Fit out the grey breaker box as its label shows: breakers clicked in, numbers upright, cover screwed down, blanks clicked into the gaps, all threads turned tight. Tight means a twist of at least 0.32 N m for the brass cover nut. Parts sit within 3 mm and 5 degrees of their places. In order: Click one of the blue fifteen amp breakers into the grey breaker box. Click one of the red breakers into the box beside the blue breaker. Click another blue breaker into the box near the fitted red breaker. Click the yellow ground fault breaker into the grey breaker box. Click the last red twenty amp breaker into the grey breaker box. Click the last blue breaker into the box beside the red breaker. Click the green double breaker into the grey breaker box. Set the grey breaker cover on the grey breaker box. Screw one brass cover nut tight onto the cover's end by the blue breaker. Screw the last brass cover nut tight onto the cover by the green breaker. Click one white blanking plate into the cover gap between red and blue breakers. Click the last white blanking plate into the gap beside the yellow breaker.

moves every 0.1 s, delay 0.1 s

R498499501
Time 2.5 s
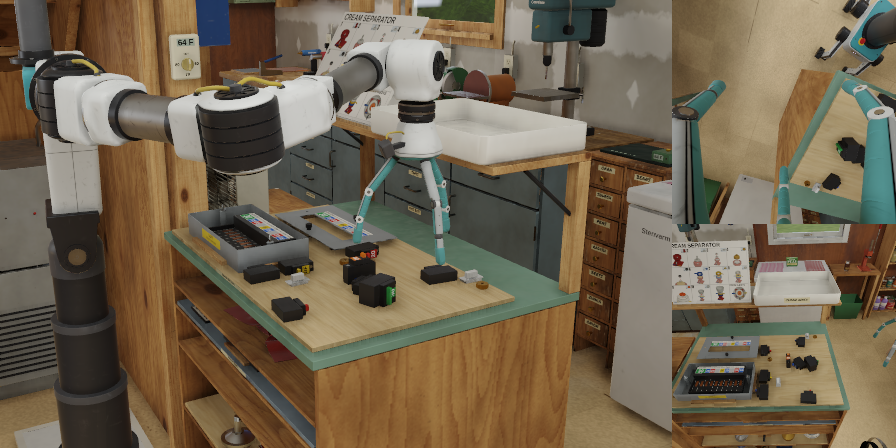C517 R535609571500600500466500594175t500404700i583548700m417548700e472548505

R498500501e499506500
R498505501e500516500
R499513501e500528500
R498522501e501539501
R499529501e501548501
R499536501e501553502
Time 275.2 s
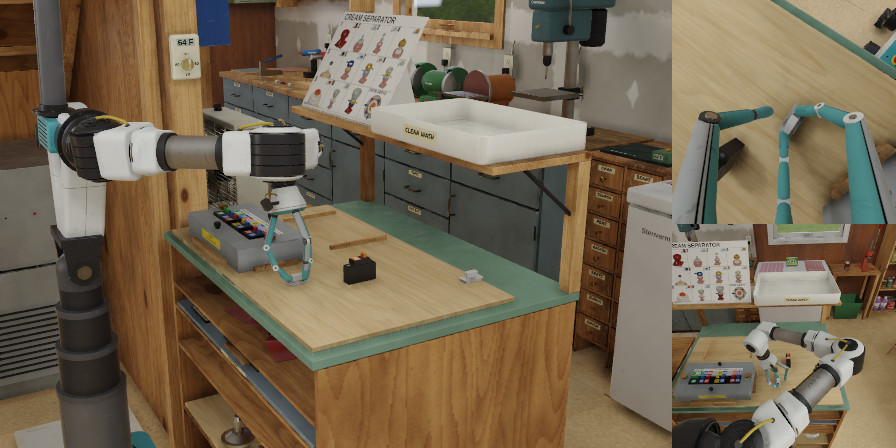C517 R480665677516595474449531581035t500477700i521512699m479512699e474578609

R498500501t500501500i500501500m500501500
Rt500504499i495498499m506498499
R498500501t500507497i490495497m511495497
Rt500510497i486493496m514493496
Rt500506498
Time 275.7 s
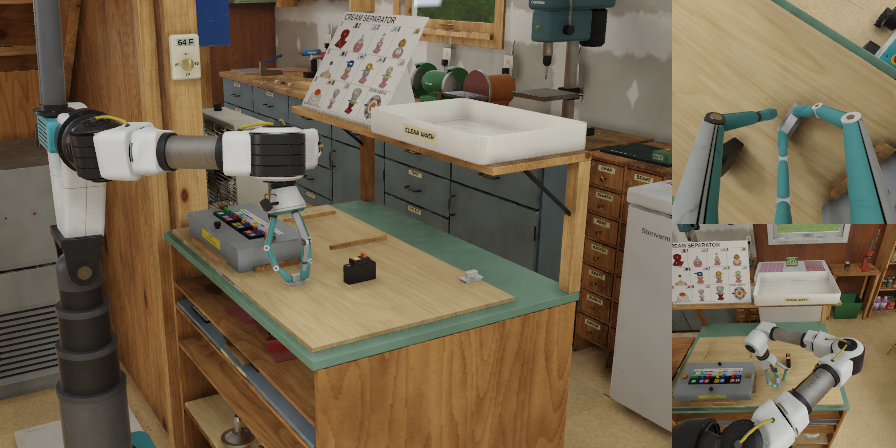C517 R480665677516595474449531581025t500486697i519508699m481508699e475579610

Ri487496496
hold
Rm513498496
hold
hold
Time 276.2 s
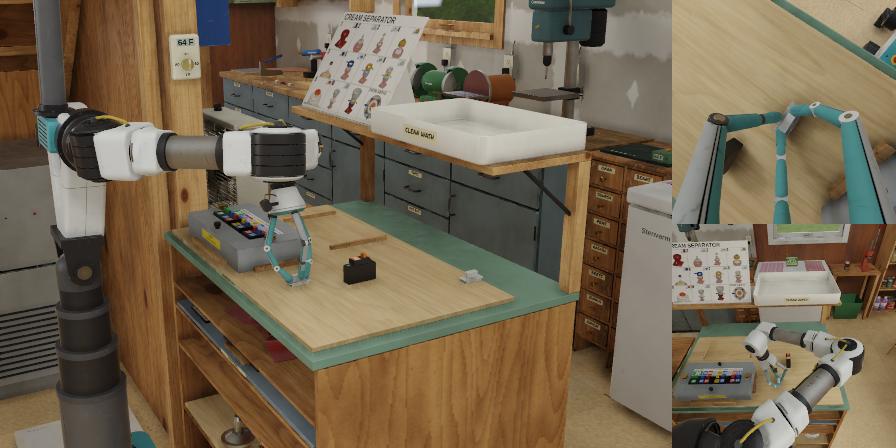C517 R480665677516595474449531581020t500490696i519506698m481506699e475579610

hold
R499488501
R499475501
R499454501
R496440503
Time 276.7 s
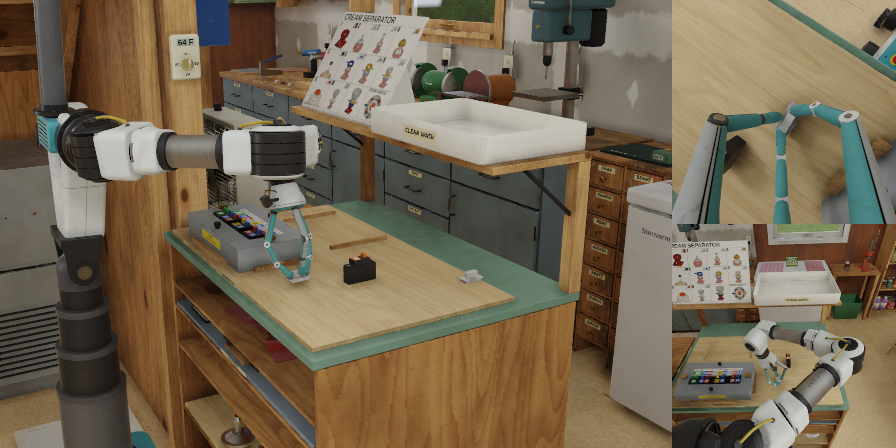C517 R480661678516595474449531581020t500490696i519506698m481505698e475578610

R490435514
R481441529499501500500e505465527
R470458548e510462550
R462474564499502500500e510457570
R455489573e509466581
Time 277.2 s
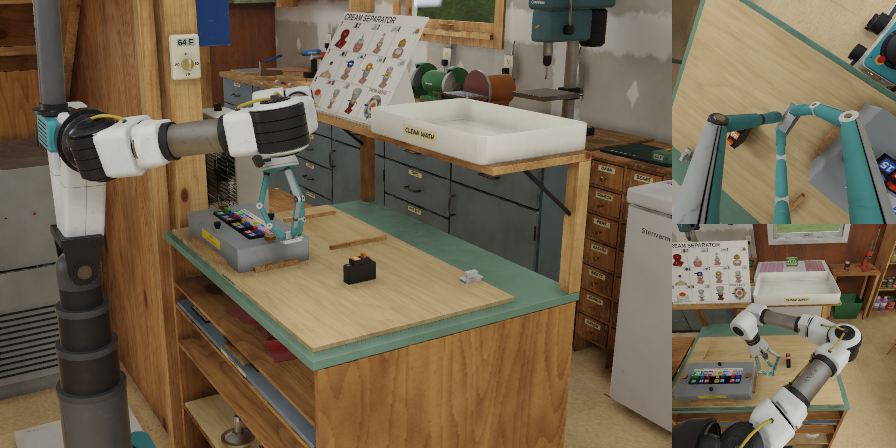C517 R475641686516595474450531581020t500490696i519506698m481505698e475567616

R453495577500502500500
R451498578e500482588
R451499577501502500500e493481586
R455500572e488484580
R460502563501502500500
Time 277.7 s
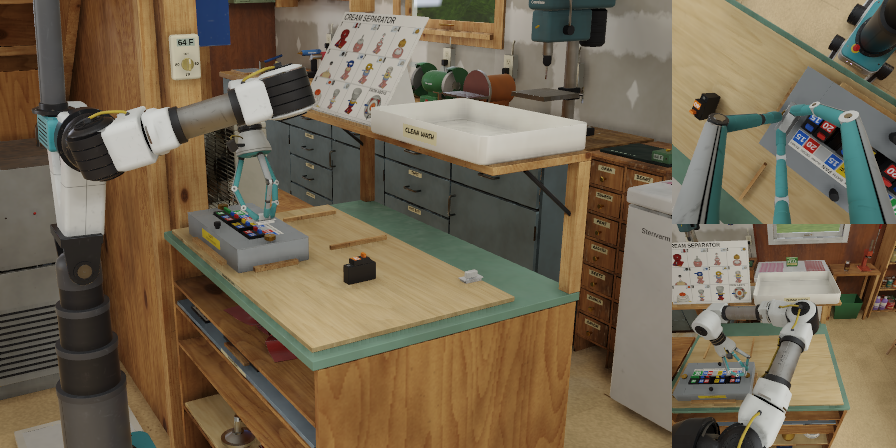C517 R457639715515595472452532582020t500490696i519506698m481505698e476556650

R470510547
R480517530
R489516515
R495510506
hold
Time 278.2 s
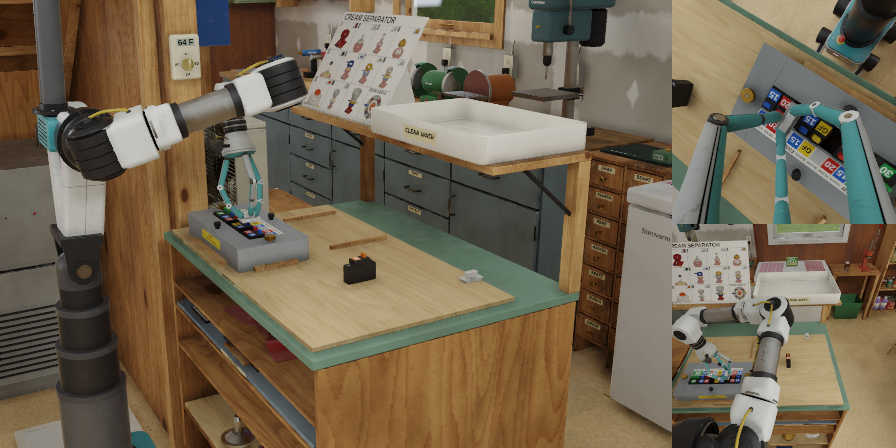C517 R447643730515595473453531583020t500490696i519506698m481505698e472556670

hold
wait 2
R497503501501500498500
R496507501502499495500e498496503
R495510501503499494500e491480507
R496510501e485465508
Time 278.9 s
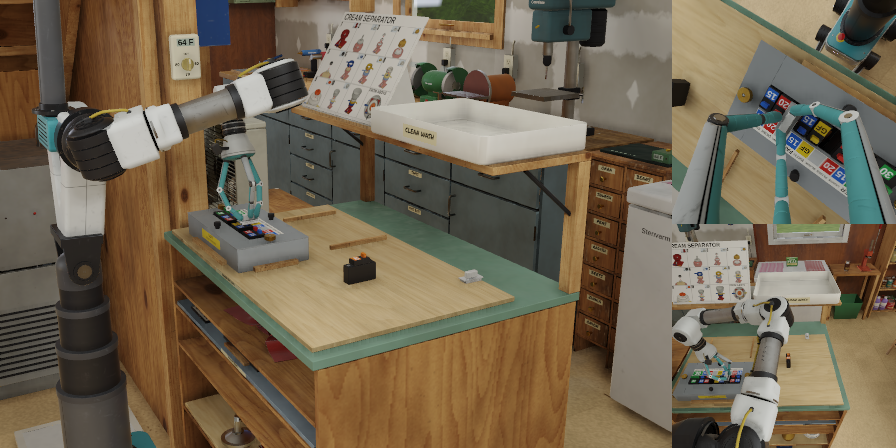C517 R447645730517595474454531583020t500490696i519506698m481505698e471555672

R497509500502500497500e485466507
R499508500
R499507500
R500507500e498498502
R498505500e497496503
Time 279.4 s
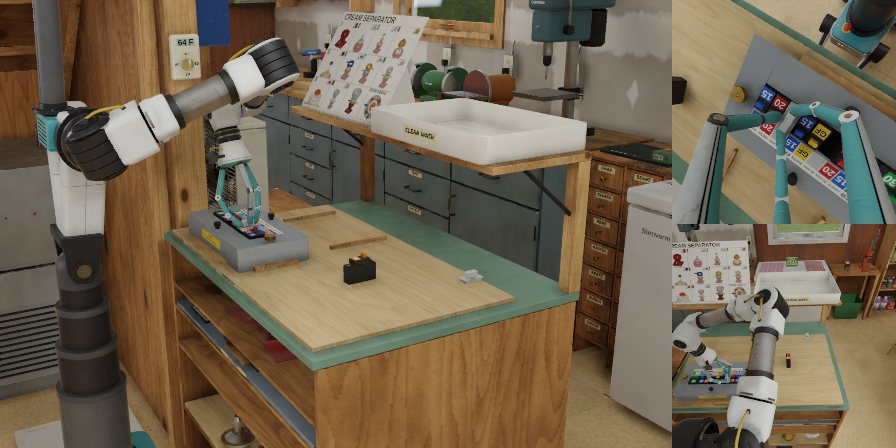C517 R446649730521595476454531583020t500490696i519506698m481505698e468546674

R497504499e495492503
R495502499e494490503
R495501498e494489502
R495500499e495491502
R496500499499500501500
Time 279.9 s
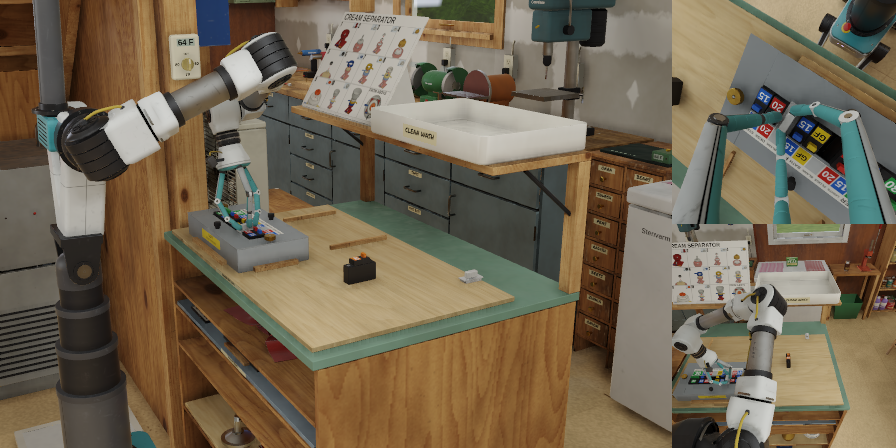C517 R446651730521595476454531584020t500490696i519506698m481505698e465542675

R497500500498500502500
R498501500497500504500
R500501501497500505500
R501502501498500505500
hold
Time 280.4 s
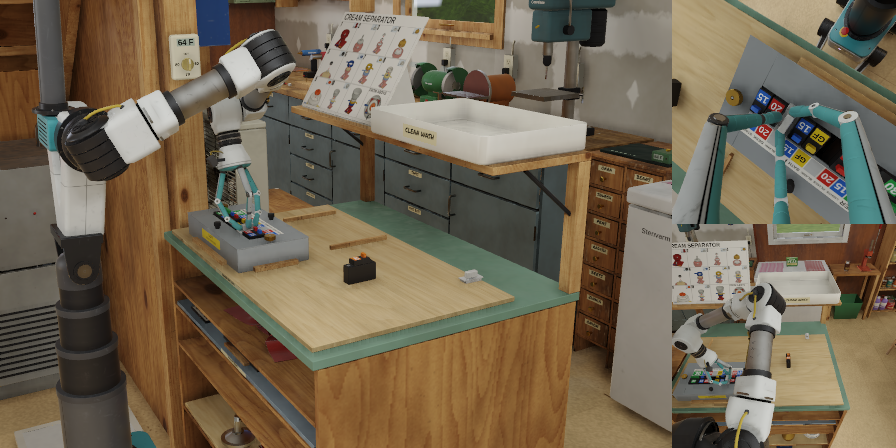C517 R445651730518595474453531583020t500490696i517506698m479505698e465543676

R500500501499500502500
R499500500
hold
hold
R499502501
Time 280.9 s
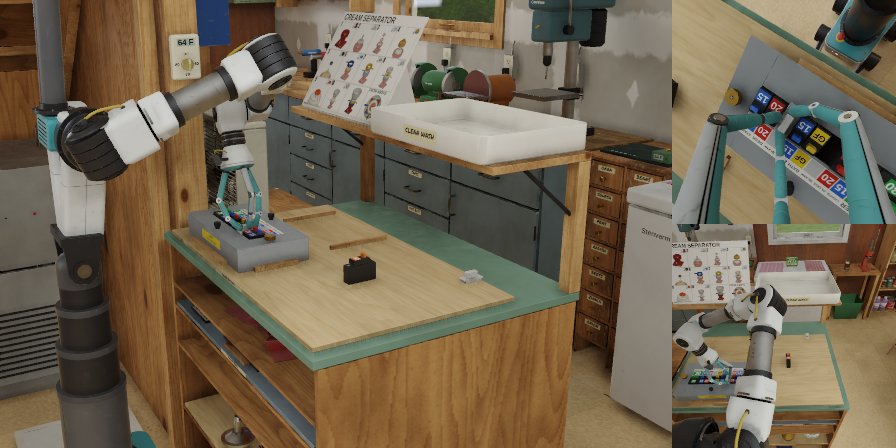C517 R446651730515595473452531582020t500490696i517505698m479505698e466545675

R499504501
R499506501
R499508501
R499510501
R499512501
R499514500
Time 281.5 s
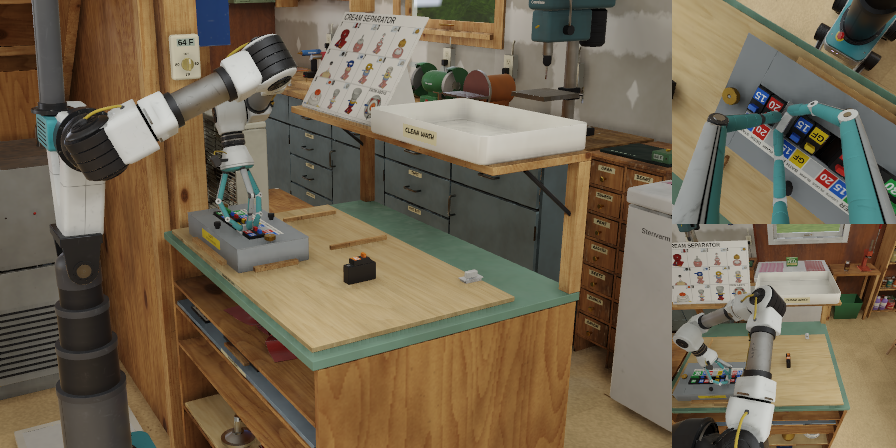C517 R445652731515595473452531582020t500490696i518501696m480501696e466545676

R499516500
hold
hold
hold
R501505497t500502500i493502500m509501500
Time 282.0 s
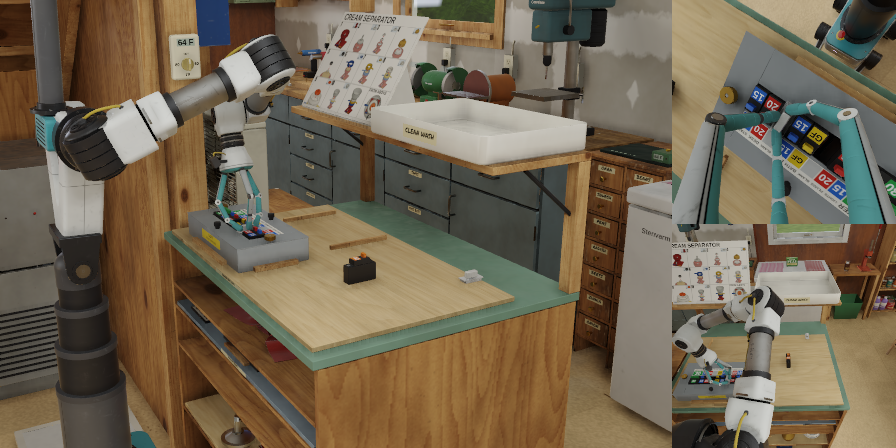C517 R445653731516595473453531582021t500488696i517499695m479499695e466546677

R501496496t500501500i497501500m504501500
R502494495t500499500i501500500m500501500
R501494496t500498500i501500500m499501500
R500495497500501500500t500497500i501500500m498500500
Rt500497500i501501500m498500500
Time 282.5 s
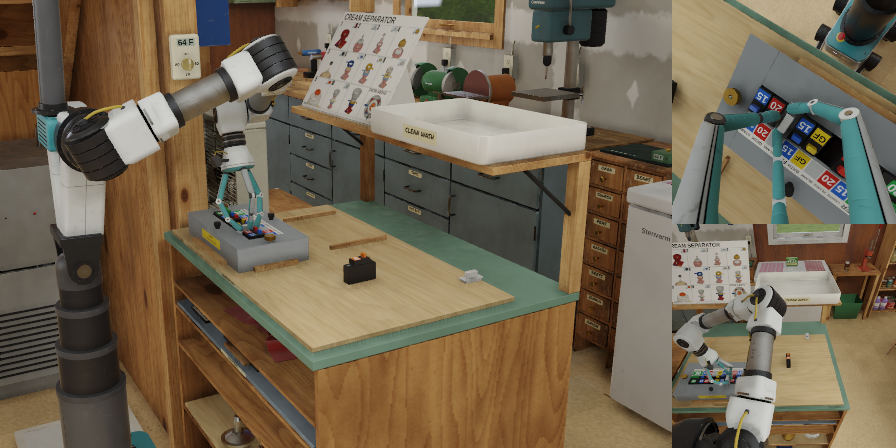C517 R446652730515595473452531582024t500486696i520500696m478501696e466545675

R498498501t500496500i503502500m497501500
Rt500494501i502504501m498504501
Rt500493502i502507502m500507502
Rt500493502i501508502m501509502
R499497500t500498502i499507502m502508502
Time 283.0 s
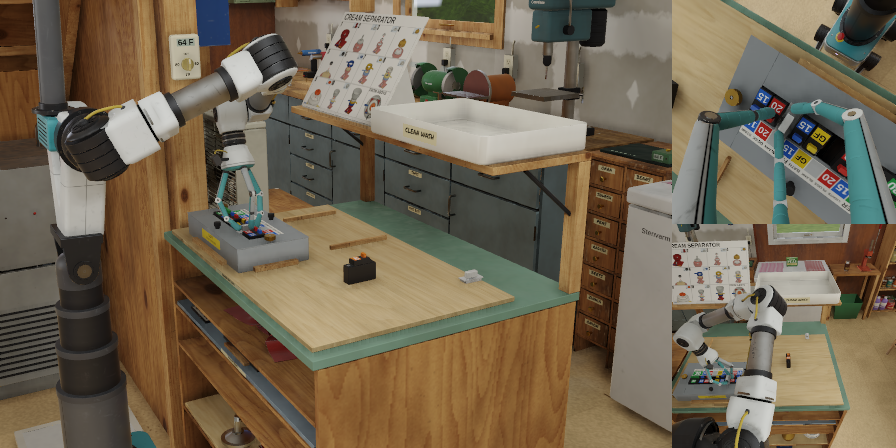C517 R446651730515595473453531583034t500478698i522507698m476507698e466545675

R501485499500499500500t500502502i497503502m504504502
R506473497501497500500i497501501m504502501
R522467490502492499500t500501500i499500500m502500500
R539471482503486498500i498499500m502499500
R556481474504480497500
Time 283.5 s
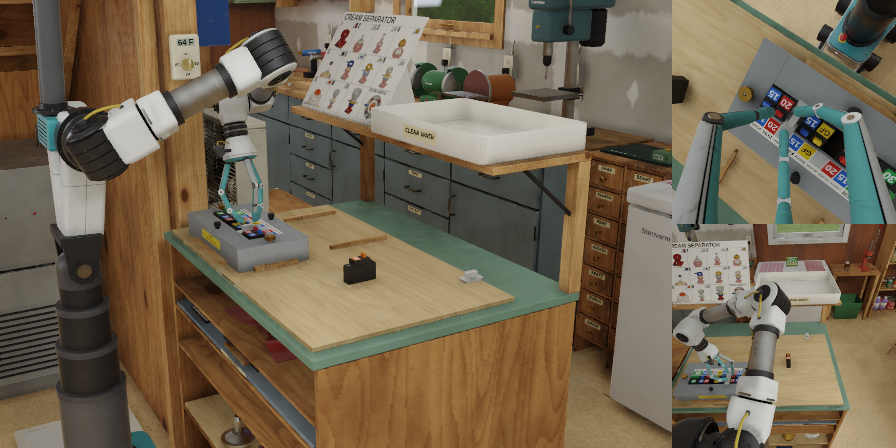C517 R449644729516595475450530581032t500478700i520511699m480512699e466542672

R568490469504475496500i499500500
R574495466504473495500
R577498464503472493500e507506430
R577499464503472492500e504509431
R577500464502472491500e501511433
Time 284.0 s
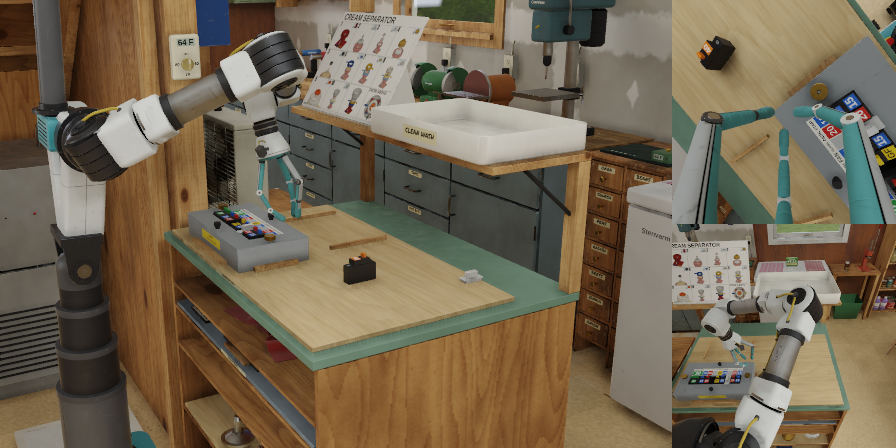C517 R477641718527595488428529563031t500478700i519511699m481511700e471541647

R577499465501472491500e499514435
R578499464500472490500e497518437
R578499464500473489500e495520440
R578500464499473489500e493521443
R578500464499473488500e493527447
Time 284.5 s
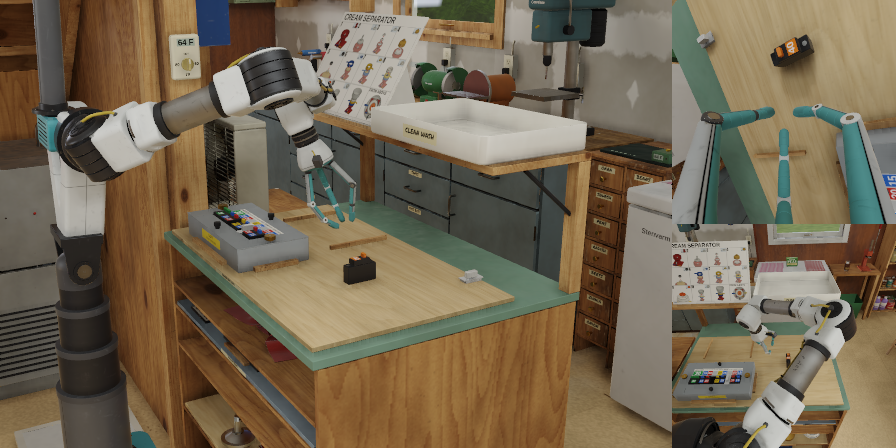C517 R512641705541591503413538531031t500478700i519511699m481511700e471548619

R578500464498473487500e493533450
R578500464497474486500e493534455
R578500464496474485500
R578500464496475484500
R578500464495476483500
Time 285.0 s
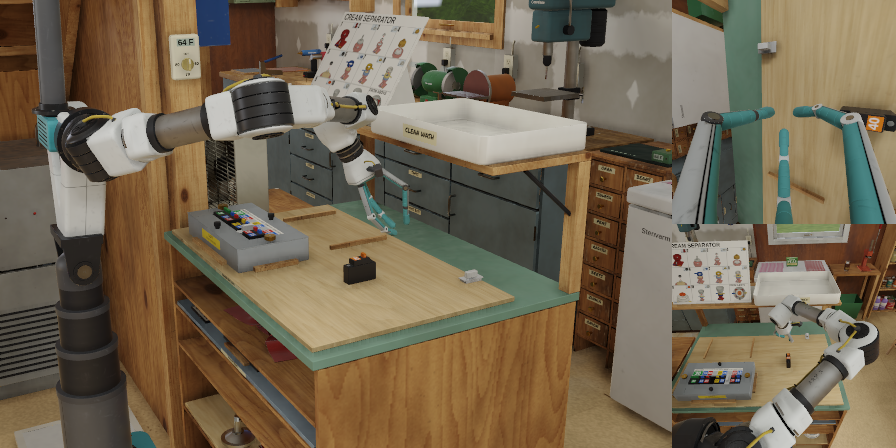C517 R543641693552584517415553499031t500478700i519511699m481511700e468559602

R578501464495476483500
R575503465495477483500
R566512469495481484500
R553522474496485486500e504525499
R534530483497490490500e505520503
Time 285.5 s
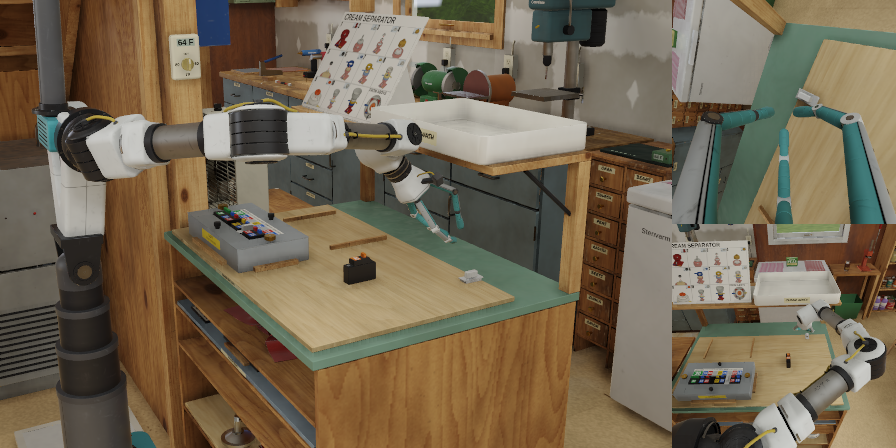C517 R572644682561574529431568474031t500478700i519511699m481511700e468569597

R519531491e505517504
R507522497
hold
hold
hold
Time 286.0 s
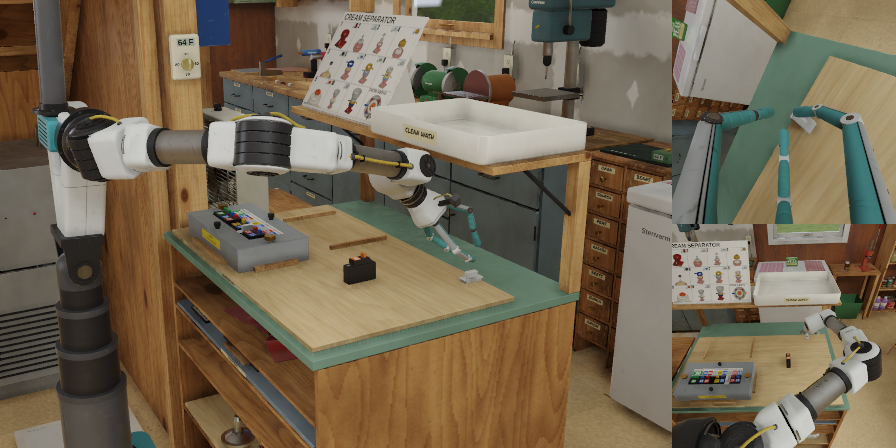C517 R577652680564571531436571469031t500478700i519511699m481511700e469572599

hold
hold
hold
hold
R497498502
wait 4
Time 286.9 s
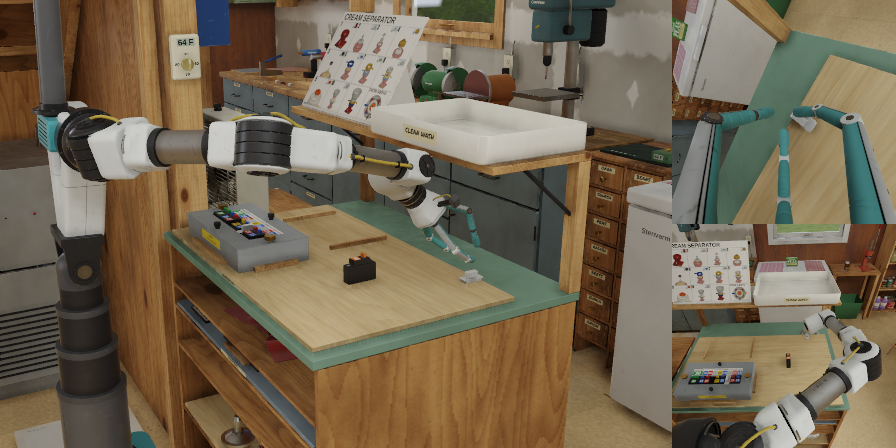C517 R577652680564571531436571469031t500478700i519511699m481511700e469572599

R500509501500498500500
R502520502499496500500
R504529503
R505530504500497500500t500501500
R503524503t500505498i494497498m506497498
R501517502t500502500i498499500m502499500
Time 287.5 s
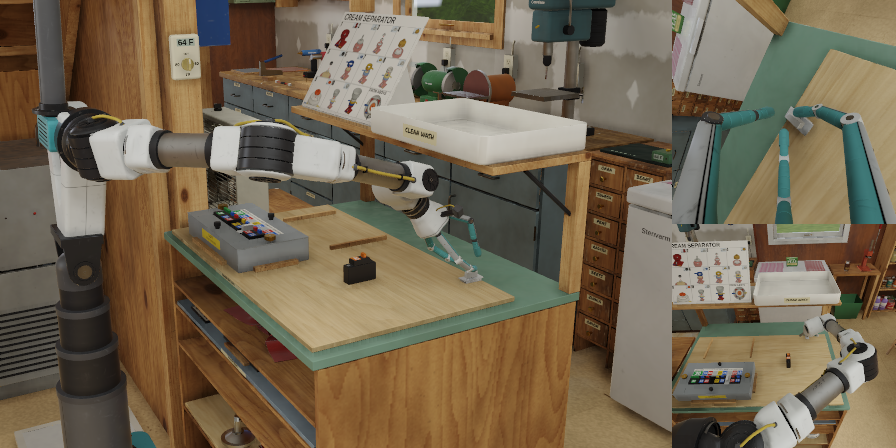C517 R578660681562571532437570467031t500478700i519511699m481511700e471576601

R499510501t500506501i495497501m505497501
Rt500510501i493495501m508495501
R497501501t500503499i496497499m505497499
Rt500505497i490495496m510495496
Rt500507497i489494496m511494496
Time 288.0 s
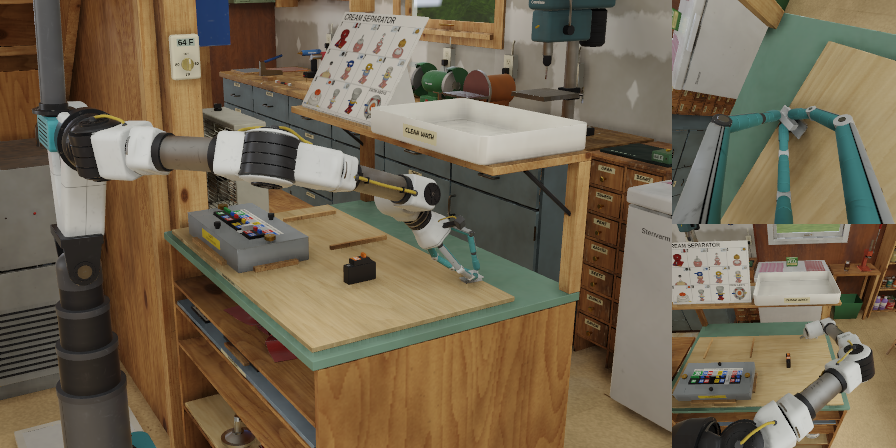C517 R579665681562571533437571467013t500488699i512506700m489506700e471579602

R497499500t500508498i489495496
Rt500506499
Rt500505499i489496496m511496496
hold
hold
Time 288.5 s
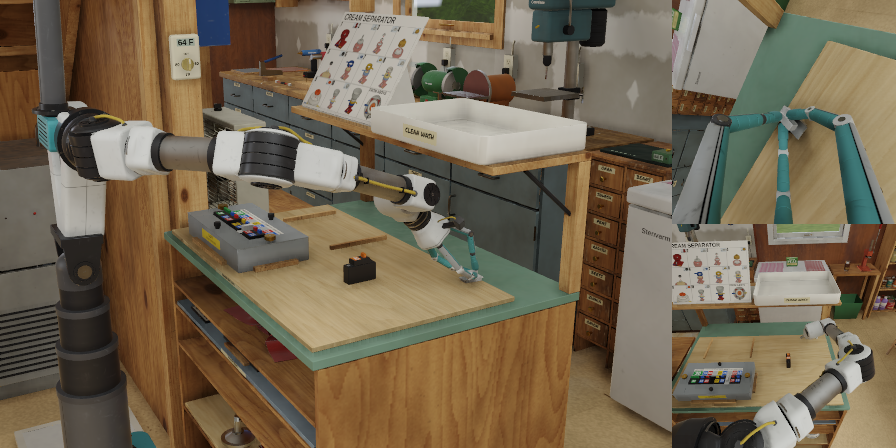C517 R579665681562571533438571467009t500490698i510505699m490504699e471579602

hold
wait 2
R498499500
hold
hold
R498488500m512497496
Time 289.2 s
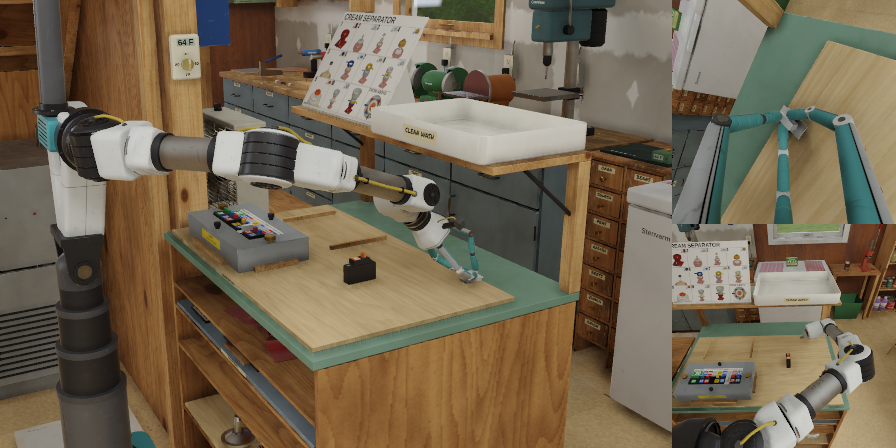C517 R579665681562571533438571467009t500490698i510505699m490504699e471579602

R497475501
R496456502
R492443504i488497497e494479490
R479442509i488497496
R464450514t500503499i487497496
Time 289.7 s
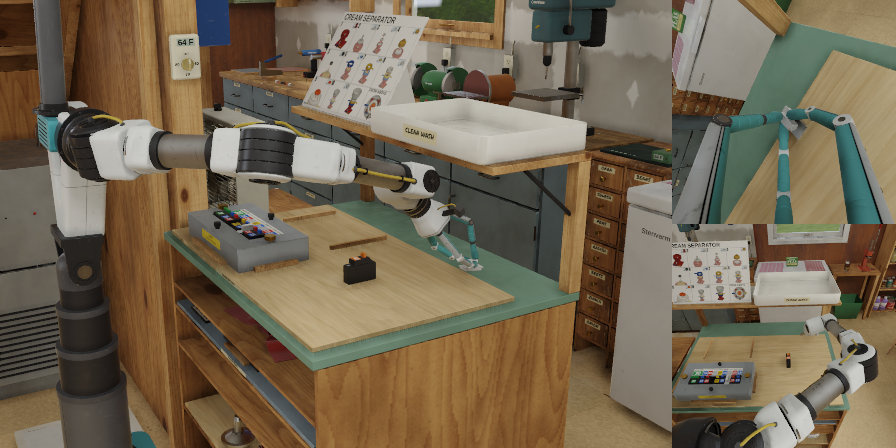C517 R579655681562571533438571467008t500491698i511505699m490505699e470575600

R448467521
R438481524
R433492527i488497496
R430496528m512497496e492492490
R430498529e495493495
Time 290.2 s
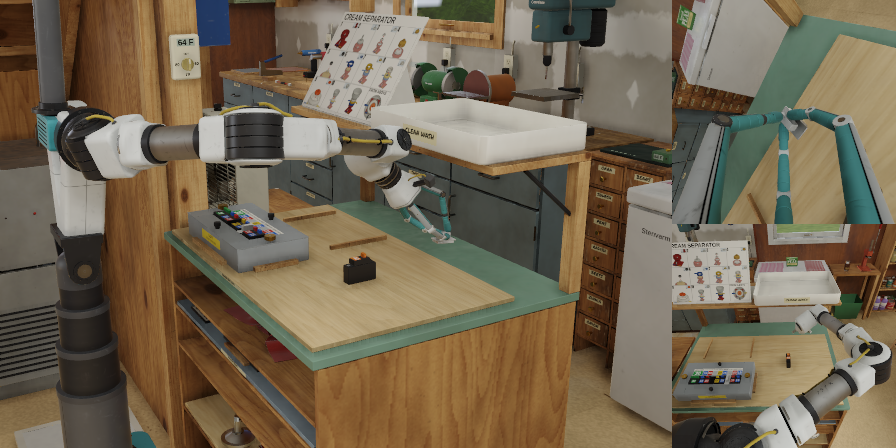C517 R558643689563571533438571467008t500491698i510505699m490505699e465567593

R429498529e497491499
R429498529
R429498529
R429499529
R431501528
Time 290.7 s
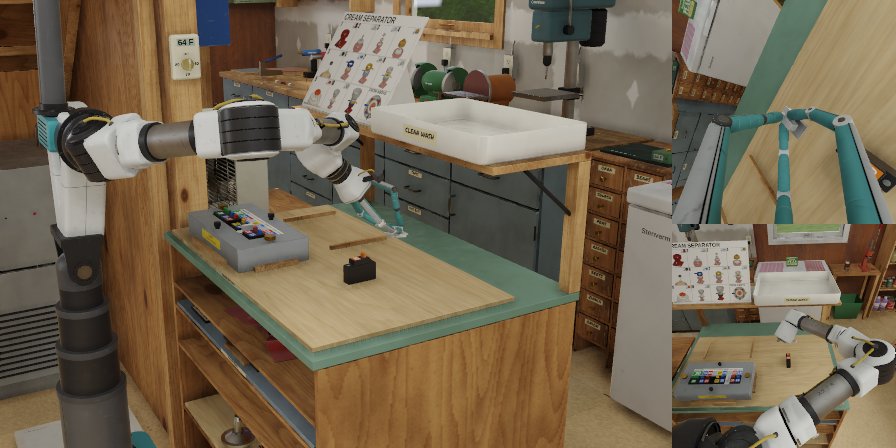C517 R532642699563571533438571467008t500491698i510505699m490505699e465564593

R437512525e510497518
R447525521i487497496
R463539515t500502500
R478548509
R490545504m512498496e511520515
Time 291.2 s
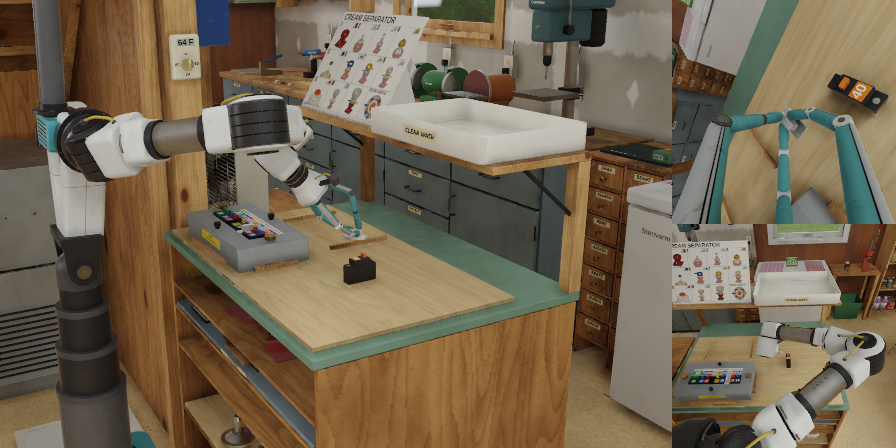C517 R511650707563571533438571467008t500491698i510505699m490505699e470565602

R495537501t500502499e508517511
R498527500e505511507
R498519501
R499512500
hold
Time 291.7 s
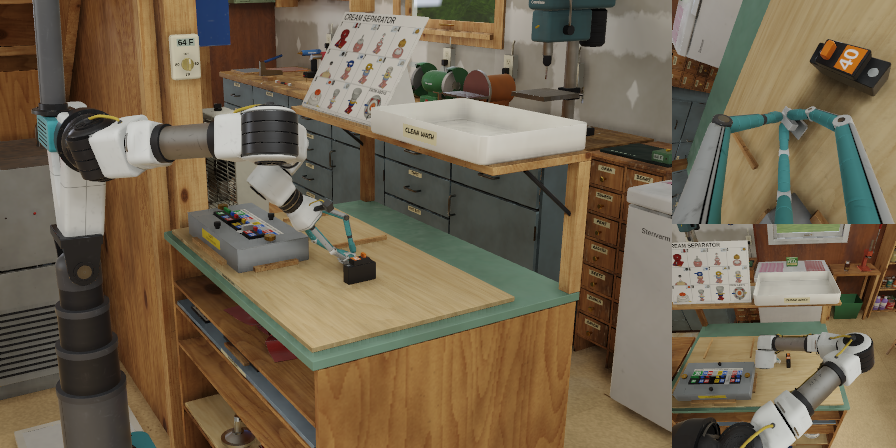C517 R509663707562571533438571467008t500491698i510506699m490505699e472569605

R498501500
hold
Ri487498496
hold
Rt500501500
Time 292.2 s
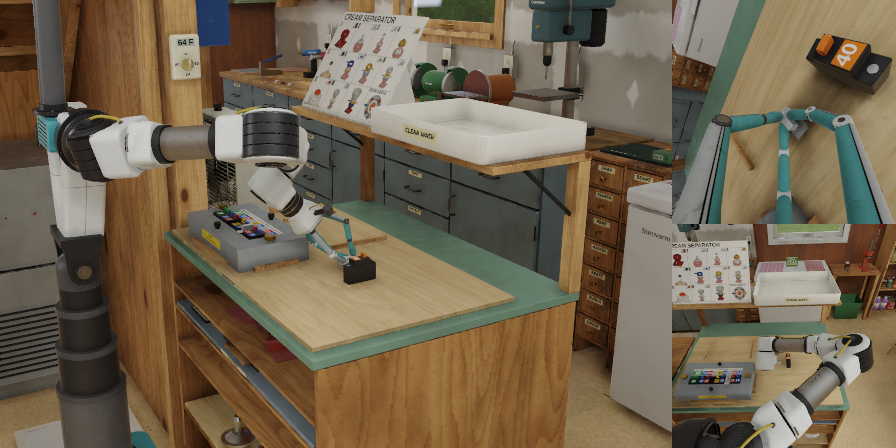C517 R509664707562571533438571467009t500491698i510506699m490506699e472570605

hold
R500499501
hold
hold
Rm513498496
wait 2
Rt500501500i493499498m506499498
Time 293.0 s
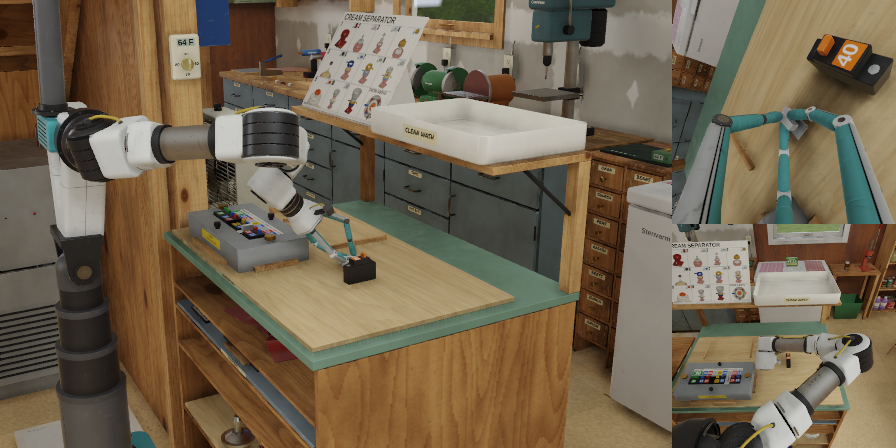C517 R510664707562571533438571467009t500491698i510506699m490506699e472570605

Rt500499500i500500501m500499500
Ri501501500m499500500
Rt500498500i501501500m499501500
Rt500497500i502501499m499502499
Rt500497500i502502500m498502500
Rt500494501i505503500m495503500
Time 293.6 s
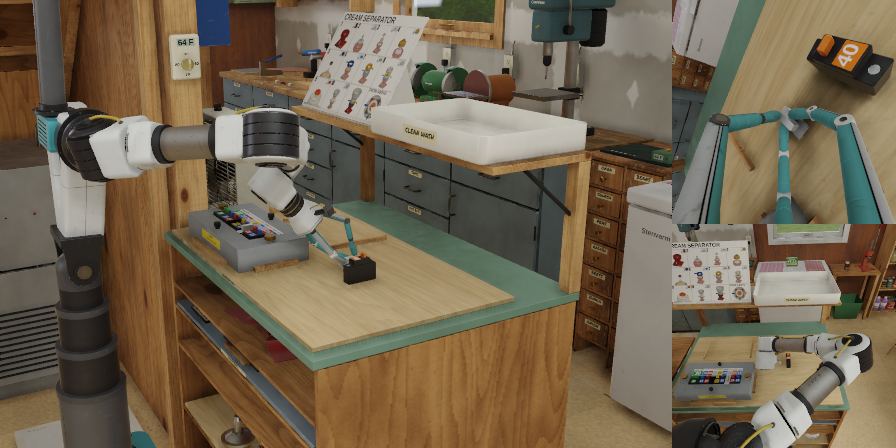C517 R510665707562571533437571467015t500487698i513507699m488507699e472570605

Rt500494501
Rt500495501
Ri502502500
Ri500501500
R499496500t500497500i502501500m498502500
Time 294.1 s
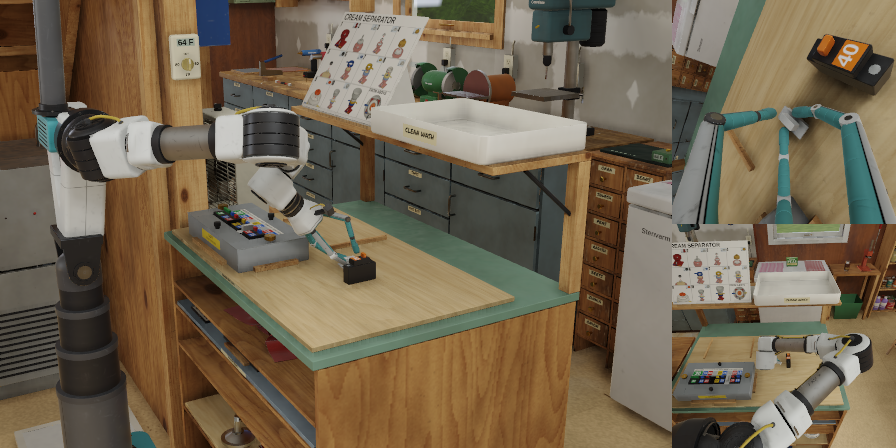C517 R510665707562571533437571467026t500481700i518510699m483510699e472570605

R499483500t500491500i506504500m493504500
R499468500499499500500t500491500i508505500m492505500
R499454501494494501500t500494500e489475485
R499449502489487503500e487469486
R501458503481475506500
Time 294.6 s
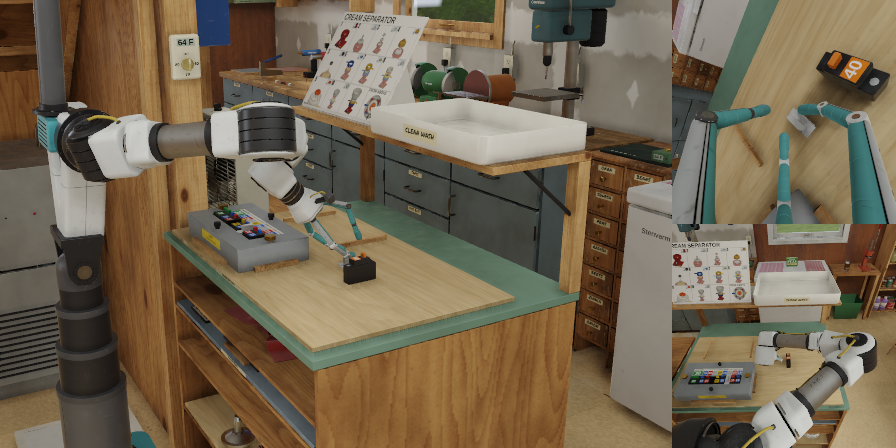C517 R510656707561572533438569463046t500471700i525515699m475515699e471567603

R502471503476466508500
R503483504475458510500
R503490505477453510500
R503493505480450511500e503511500
R503495504483448511500e507519504
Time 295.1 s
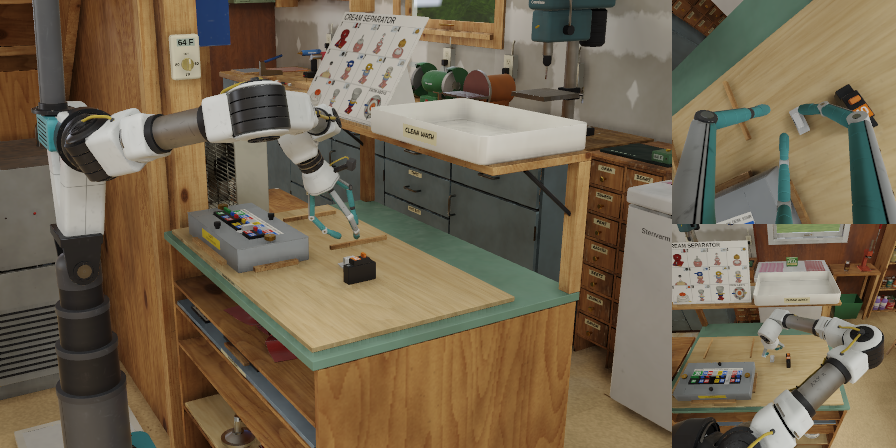C517 R509648708537587531460546421046t500471700i526515699m475515699e468558602

R503496504486446511500
R503497505490443512500
R503498505494445511500
R502501505497450511500
R501507504500460509500
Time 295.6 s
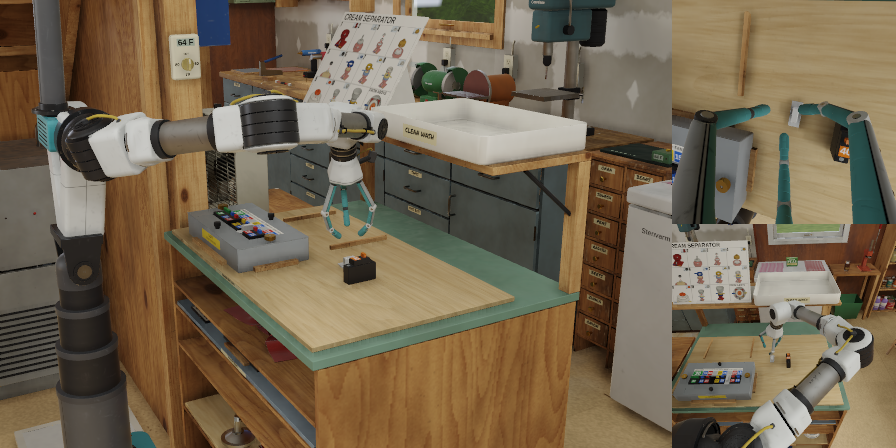C517 R509648709498596529524528407046t500471700i526515699m475515699e473566608

R500516503501472506500
R499519501501483503500
R498515500
hold
hold
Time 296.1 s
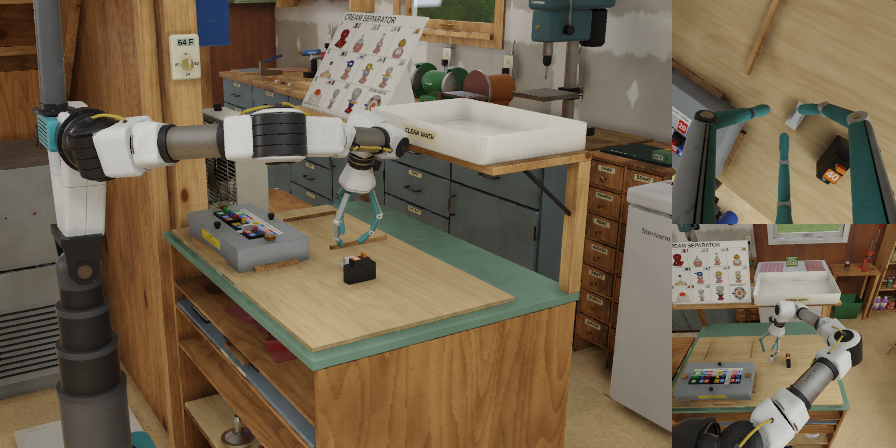C517 R508653710486595527545531416046t500471700i526515699m475515699e475571613

hold
hold
R498510500
R498521500
R498528500e501510501
R498528500t500502500i498499500m502499500
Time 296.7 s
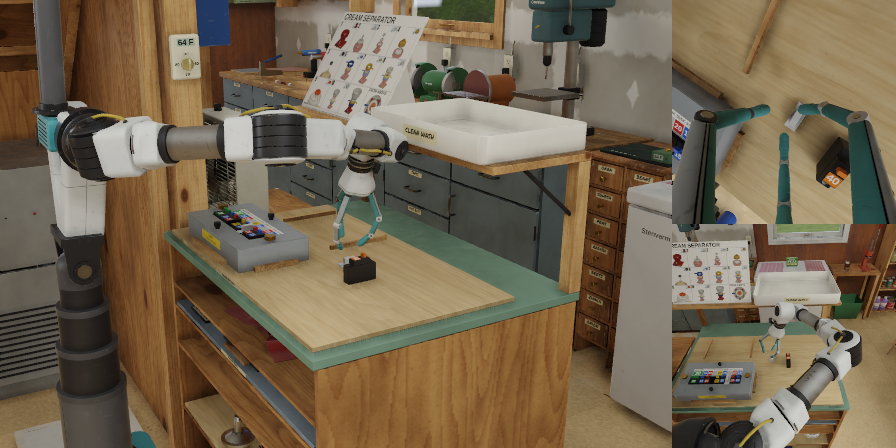C517 R508657710486595527545531416046t500471700i526515699m475515699e475573613

R498521500t500504499i495497499m505497499
R498515500t500502500i499499500m501499500
R499508500500501500500t500505500i496498500m504498500
R499504500i497498501m503498501
R499501499t500505500i496498500
